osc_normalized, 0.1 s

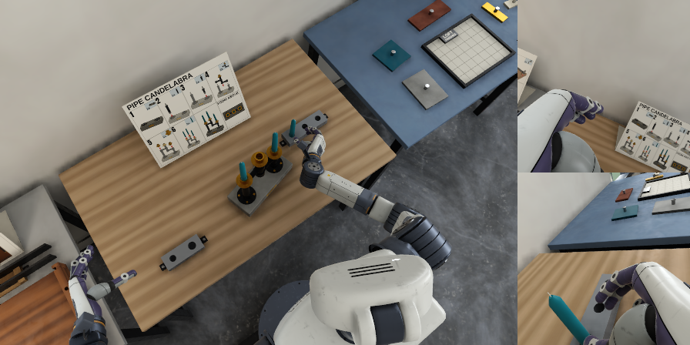R 578 -368 120, 80 -1 -60, -1 -100 0, 40, tips 15 20 124, 23 75 126, 7 74 125, -10 40 66, -21 39 60. L 459 342 531, 39 -76 -52, -89 -45 0, 96, tips 15 12 123, 21 -106 124, 4 -106 125, -13 -107 122, -28 -104 102. Base. Camera 147 131 1435, 29 -20 -93, -60 -80 -2

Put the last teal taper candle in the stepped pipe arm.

[0.048, -0.001, -0.033, 0.000, 0.000, 0.000, 0.17, 0.000, 0.000, 0.000, 0.000, 0.000, 0.000, 0.000, 0.000, 0.000, 0.000, 0.000, 0.000, 0.000, 0.000, 0.000, 0.000, 0.000, 0.000, 0.000, 0.000, 0.000, -1.00, 0.000, 0.000, 0.000, 0.000, 0.000, 0.000, 0.000, 0.000, 0.000, 0.000, 0.000, 0.000, 0.000, 0.000, 0.000, 0.000, 0.000, 0.000]
